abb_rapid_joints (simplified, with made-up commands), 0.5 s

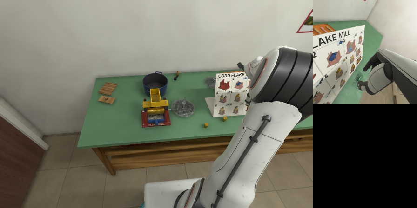R joints 36 22 101 -57 45 67, 533 -449 155, 0 -1 -100, 13 -99 1, 25, tips 21 34 177, 22 98 178, 9 62 106, -14 57 94, -31 55 85. Torso joints 502. Base. Head -5 48. Camera 20 148 767, 67 -6 -74, -9 -100 0
MoveAbsJ [36.0,22.3,100.6,-57.4,44.8,66.7], v10, fine, tool0;
g_MoveTo 24.9;
Set_thumb [21.5,33.9,176.5];
Set_index [21.9,98.5,178.0];
Set_middle [9.3,61.8,105.5];
Set_ring [-14.0,57.0,94.0];
Set_little [-30.5,55.5,84.6];
Set_torso [501.8];
Set_base [0.0,0.0,0.0];
Set_head [-5.0,48.0];

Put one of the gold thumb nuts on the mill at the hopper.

MoveAbsJ [28.0,18.9,115.6,-67.5,38.6,86.2], v300, fine, tool0;
Set_thumb [21.6,33.8,176.6];
Set_index [21.7,98.5,178.1];
Set_middle [9.2,62.0,105.9];
Set_ring [-13.9,57.1,94.3];
Set_little [-30.1,56.1,84.7];
Set_base [0.0,0.1,0.0];
